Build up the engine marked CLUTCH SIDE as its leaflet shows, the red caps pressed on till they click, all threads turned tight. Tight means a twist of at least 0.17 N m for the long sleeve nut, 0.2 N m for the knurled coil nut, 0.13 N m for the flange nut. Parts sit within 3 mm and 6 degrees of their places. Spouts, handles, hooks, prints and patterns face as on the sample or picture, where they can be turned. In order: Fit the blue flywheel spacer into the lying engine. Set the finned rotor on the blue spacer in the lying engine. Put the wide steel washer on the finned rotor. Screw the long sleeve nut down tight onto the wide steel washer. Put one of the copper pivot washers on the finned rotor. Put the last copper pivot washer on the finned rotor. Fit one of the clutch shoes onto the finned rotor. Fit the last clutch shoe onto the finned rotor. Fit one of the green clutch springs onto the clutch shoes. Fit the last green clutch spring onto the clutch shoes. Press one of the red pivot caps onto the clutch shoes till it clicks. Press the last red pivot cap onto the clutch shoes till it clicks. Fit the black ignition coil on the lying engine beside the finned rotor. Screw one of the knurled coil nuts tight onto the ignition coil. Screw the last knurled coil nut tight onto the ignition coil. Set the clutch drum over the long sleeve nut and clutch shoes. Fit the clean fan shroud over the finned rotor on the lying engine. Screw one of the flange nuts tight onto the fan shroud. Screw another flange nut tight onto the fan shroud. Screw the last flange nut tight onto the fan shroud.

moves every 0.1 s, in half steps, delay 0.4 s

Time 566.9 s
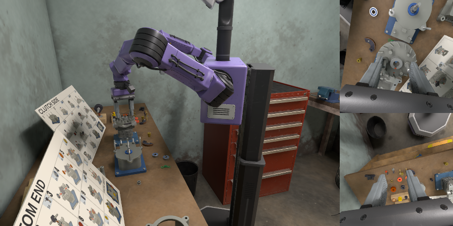C521 R485561594500600500520500402042e557536626 L446590478500600500411500454055e485512407

hold
L499500498
R502500501
hold
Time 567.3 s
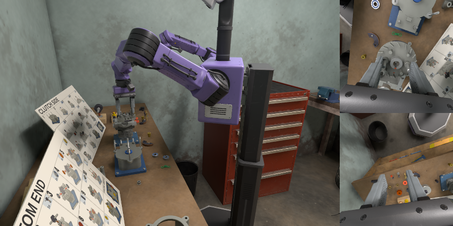C521 R491561598500600500514500401042e564536626 L446590484500600500409500459055e481512411

hold
hold
L502498491500518500500
L504498484500538500500
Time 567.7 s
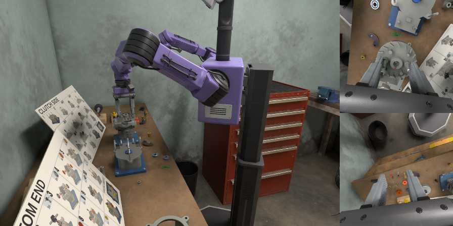C521 R490561598500600500514500401042e564536626 L446590484500600500409500459055e481512411

L507500473500566500500
L509500464500584500500e502536454
L511500458500598500500e504542447
L511500456500604500500e508544446
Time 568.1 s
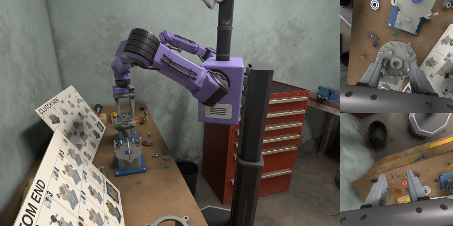C521 R490561598500600500514500401042e564536626 L446590483500600500407500464055e481513409

L513502455500606500500e511542449
L511500456498608501500e512540453
L511500456498608501500e515538455
L511500456500608500500e517538456
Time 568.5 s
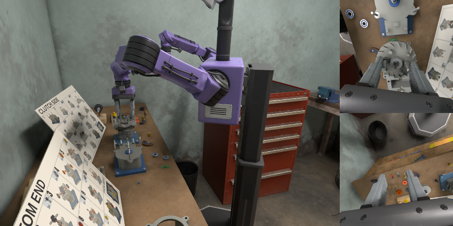C521 R490561597500600500514500401042e564536626 L448590477500600500401500515055e482519401

L513502455500606500500e520538457
L511500456500606500500e522538459
L511500458500606500500
L511500458500608500500
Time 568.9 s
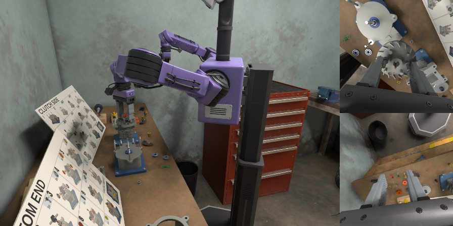C521 R490561598500600500514500401042e564536626 L449591469500600500431500573055e485527392

L511500458500608500500
L511500456500608500500
L511500456498608501500
L511500456500606500500
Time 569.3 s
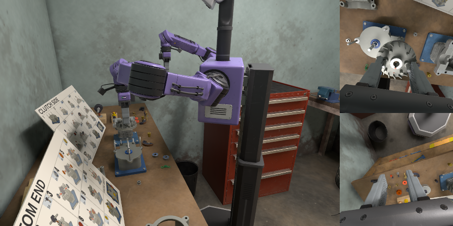C521 R490561597500600500514500401042e564536626 L451591462500600500481500598055e488532387

L511500458500606500500
L512500460500600500500
L510500466500586500500
L507500473500566500500
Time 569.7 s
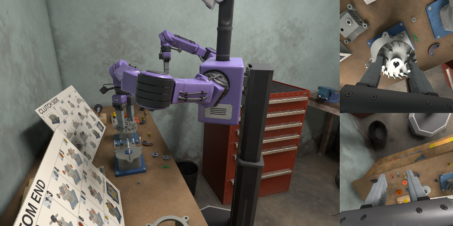C521 R490561597500600500514500401042e563536626 L453591453500600500553500585055e494538379

L504500484500540500500
L502498493
hold
hold
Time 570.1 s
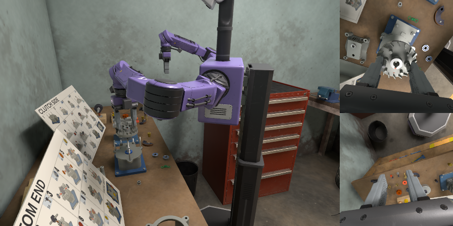C521 R490561597500600500514500401042e563536626 L455591447500600500591500542055e499542375

hold
L501516502
L499538502
L499560502
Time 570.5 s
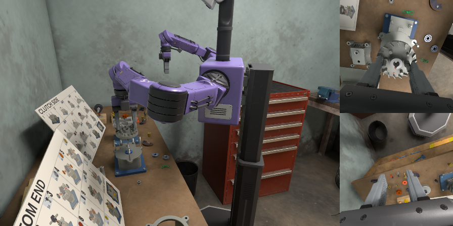C521 R490561597500600500514500401042e563536626 L455591445500600500595500530055e500542374

L498570501
L500562500
L502550499
L502538499
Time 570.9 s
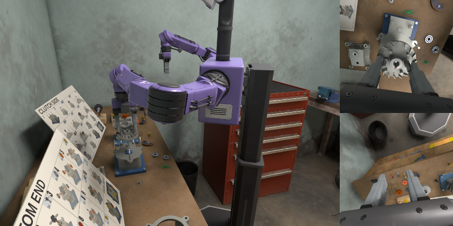C521 R490561597500600500514500401042e563536626 L455597446500600500595500530055e500543374

L502534499
L500530500
L500528500
L500518500
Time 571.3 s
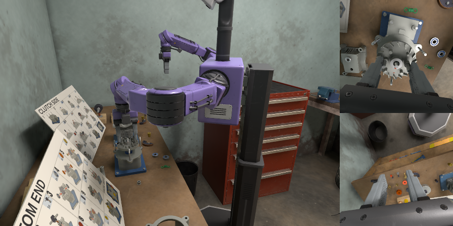C521 R490561597500600500514500401042e563536626 L455607445500600500595500530055e499545374

hold
hold
hold
hold
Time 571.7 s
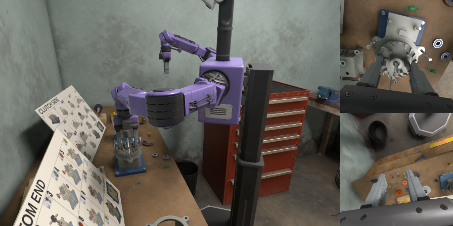C521 R490561597500600500514500401042e563536626 L455612445500600500595500530055e499546374

L500502500500500500510
hold
hold
hold
hold
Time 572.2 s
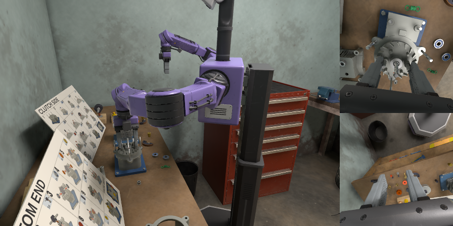C521 R490561597500600500514500401042e563536626 L455612446500600500595500530055e499546374

hold
L500474500e500504500
L498448499500494500500
L483424490500476500500
L464422481500452500500
L434442464499426498500
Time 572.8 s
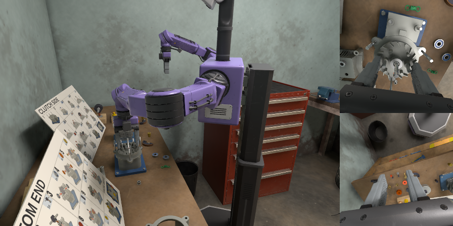C521 R490561597500600500514500401042e563536626 L455612446500600500595500530065e499546374

L408474452499408498469
L393504442499396498500
L389520441498394501500
L389530441498392501500
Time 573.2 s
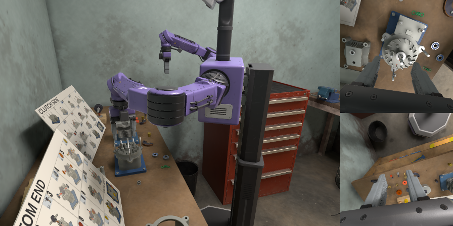C521 R491561598500600500514500401042e564536626 L450599443500600500585500553065e499544374

L389534441499394502500
L391538440499394502500e456498537
L391540440499394502500e453504542
L391542440499392502500
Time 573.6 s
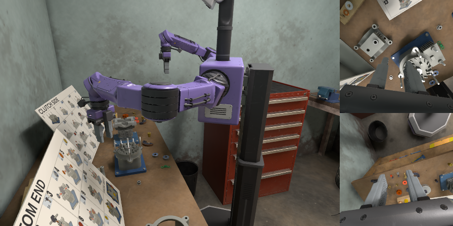C521 R490561597500600500514500401042e564536626 L431601432501600500537499593034e494542378

L391546442499394502500
L399556446499398502500
L408568452499408502500
L435574466499434502500
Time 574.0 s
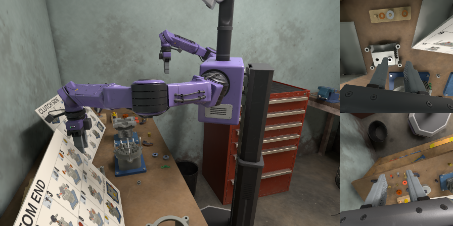C521 R490561597500600500514500401042e564536626 L412608422501600500472500596034e486542386

L464574481499462502500
L485552492
hold
L500506500
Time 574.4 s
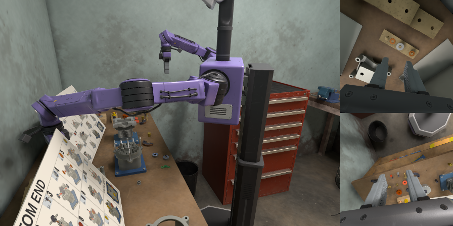C521 R490561597500600500514500401042e564536626 L397617414501600501428500570034e478544395

hold
hold
L500504500500508500500
L500508500500520500500
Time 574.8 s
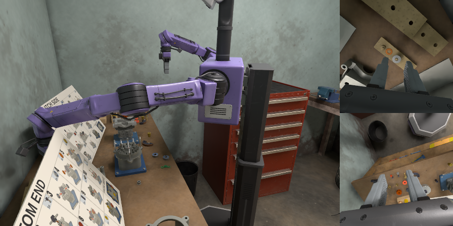C521 R490561597500600500514500401042e564536626 L394625412500600500421500561034e474548401

L501514502500534500500
Re500500500 L501516502500544500500e500516500
L501520504500550500500e502520499
L501520502500554500500
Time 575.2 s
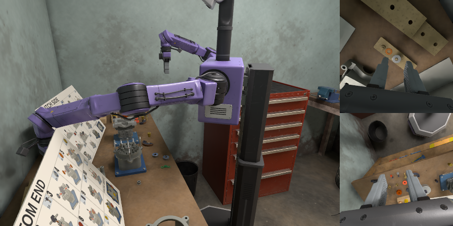C521 R490561597500600500514500401042e564536626 L394625413500600500423500563034e474548401

L501520502500550500500
L501520502500542500500
L501522502
L501524502500512500500
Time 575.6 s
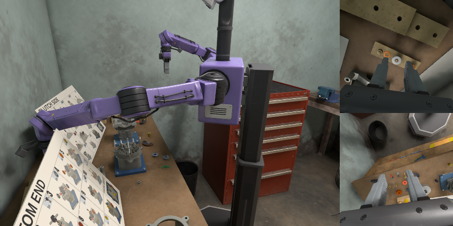C521 R490561597500600500514500401042e564536626 L394628413500600500442500582034e474551401

L500518500
L500508500501500502466
hold
hold
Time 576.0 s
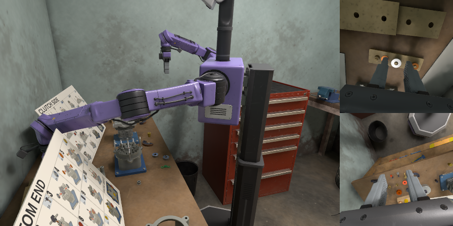C521 R490561597500600500514500401042e563536626 L394632413501600500462500593034e473554402

L499500498
hold
hold
hold
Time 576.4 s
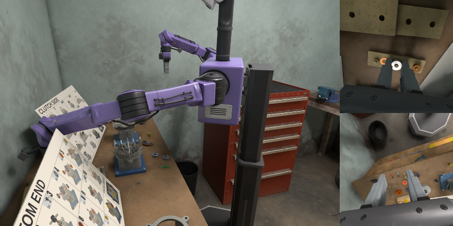C521 R490561597500600500514500401042e563536626 L394634413500600500463500593021e474554402

L500480500
L502456501
L507424504
L517406510
L541406522499502498500
L569420535499504498500e544462439
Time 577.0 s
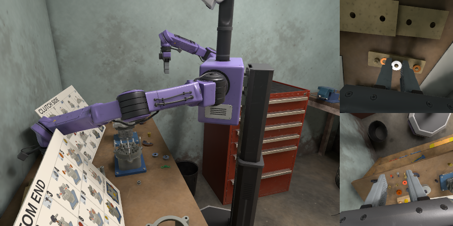C521 R490561597500600500514500401042e563536626 L394632413500600500462500593021e474552401

L591440546499506498500e554474432
L603452551
L606460555499504498500
L609462558501504498500
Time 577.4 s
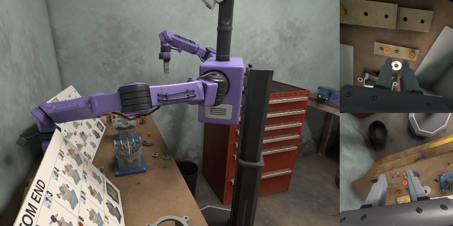C521 R490561598500600500514500401042e563536626 L398617416499600500463500593021e479544393

L608462556501506498500
L608462556501506498500
L608466556499506498500
L609470558
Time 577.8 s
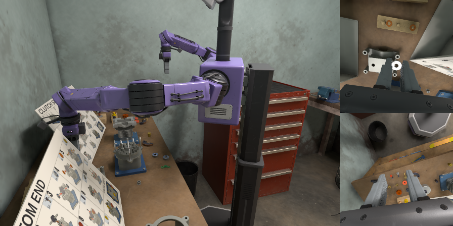C521 R490561597500600500514500401042e563536626 L415608425499600499466500594021e489541382

L609476558499504498500
L606480555501504496500
L591488546501504498500
L572494537499504498500
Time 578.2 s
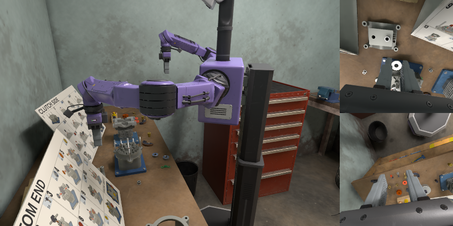C521 R490561597500600500514500401042e563536626 L432602433499600500468500595021e495541378

L543500522
hold
hold
hold
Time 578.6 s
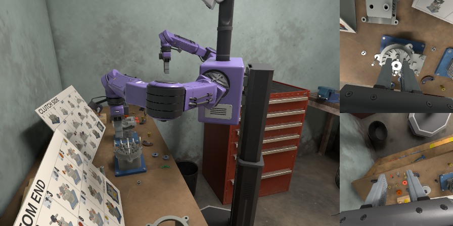C521 R490561598500600500514500401042e563536626 L451598444499600500471500596021e500541374

L500500500
hold
L501506502499500502500
L501514502500500506500
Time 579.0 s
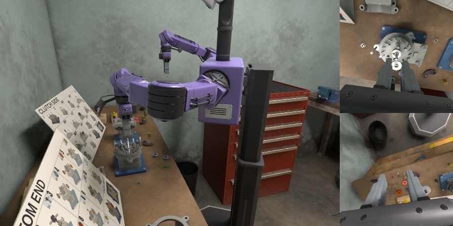C521 R490561597500600500514500401042e563536626 L455598446500600500472500596021e500541374

L502522499
L502526499499500504500
L502524499
L500522500
L500520500
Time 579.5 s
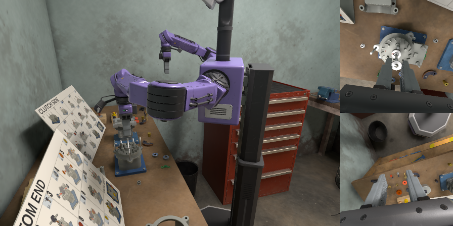C521 R490561598500600500514500401042e564536626 L455600446498600499472500596021e500542374

L500520500
L500514500
hold
hold
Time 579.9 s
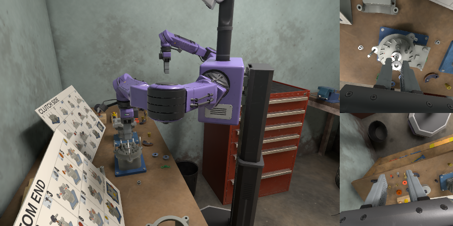C521 R490561597500600500514500401042e564536626 L455603446497600499472500596021e500542374

hold
L500512500
L500524500
L500534500
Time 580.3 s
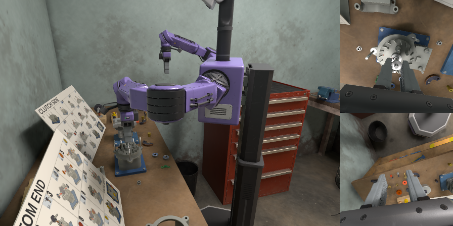C521 R490561597500600500514500401042e564536626 L455606446497600499472500596021e500543374

L500534500e498514499
L500530500
L500522500
hold
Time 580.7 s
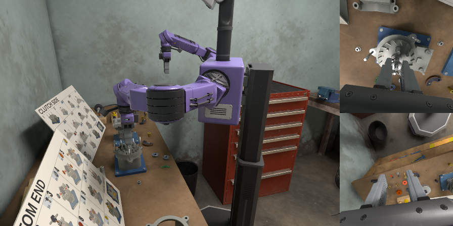C521 R490561597500600500514500401042e564536626 L455609446497600499472500596021e499543374

L500504500
hold
hold
L500504500500500500510
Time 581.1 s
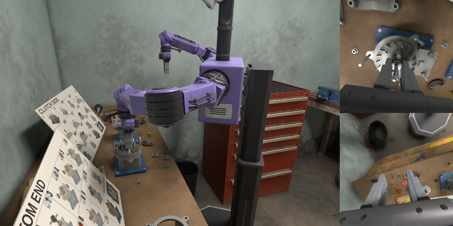C521 R490561597500600500514500401042e564536626 L455613446496600499472500596021e499545375

L500504500500500500509
hold
hold
hold
hold
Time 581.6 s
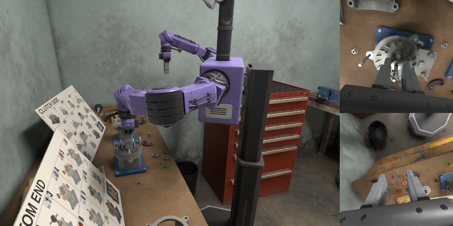C521 R490561597500600500514500401042e564536626 L455613446496600499472500596031e499545375

L500478500
L501450502
L498420517500494500500
L494410539500484500500
L485432576500470500500
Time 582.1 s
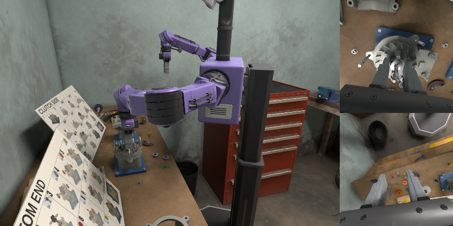C521 R490561597500600500514500401042e564536626 L455614446496600499472500596030e499545375

L479466607499458498500
L476496627501450498500e408446603
L476508633501446498500e413456614
L476510635502444499500e424466618
